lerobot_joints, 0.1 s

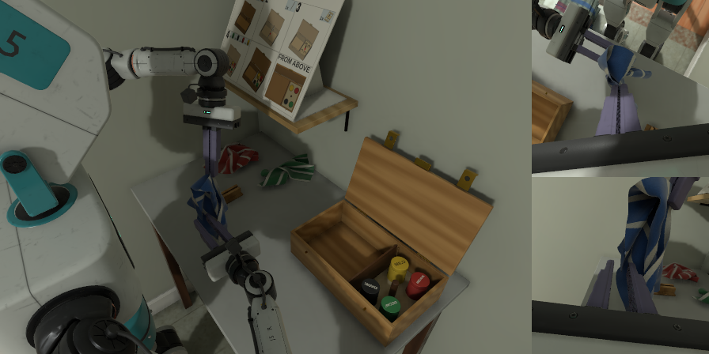R joints 42 45 -72 117 -43 23 -86, 340 79 158, 0 100 -7, 100 0 0, 22. L joints 116 35 -100 91 132 -95 -87, 403 116 271, -28 -20 -94, -58 81 0, 2. Torso joints 320. Base. Camera 143 -538 818, 41 65 -64, 82 -58 -5
{"right_j1.pos": 41.9, "right_j2.pos": 45.3, "right_j3.pos": -72.5, "right_j4.pos": 117.1, "right_j5.pos": -42.6, "right_j6.pos": 23.0, "right_j7.pos": -85.7, "right_grip.pos": 17, "left_j1.pos": 116.3, "left_j2.pos": 35.0, "left_j3.pos": -99.7, "left_j4.pos": 91.1, "left_j5.pos": 131.6, "left_j6.pos": -94.5, "left_j7.pos": -87.4, "left_grip.pos": 2, "t1.pos": 320.4, "forward.pos": 0.0, "left.pos": 0.0, "turn_left.pos": 0.0}

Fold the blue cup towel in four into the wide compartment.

{"right_j1.pos": 43.4, "right_j2.pos": 43.5, "right_j3.pos": -74.2, "right_j4.pos": 116.7, "right_j5.pos": -43.9, "right_j6.pos": 21.2, "right_j7.pos": -84.2, "right_grip.pos": 17, "left_j1.pos": 116.3, "left_j2.pos": 34.9, "left_j3.pos": -99.7, "left_j4.pos": 91.1, "left_j5.pos": 131.6, "left_j6.pos": -94.6, "left_j7.pos": -87.5, "left_grip.pos": 0, "t1.pos": 320.4, "forward.pos": 0.0, "left.pos": 0.0, "turn_left.pos": 0.0}
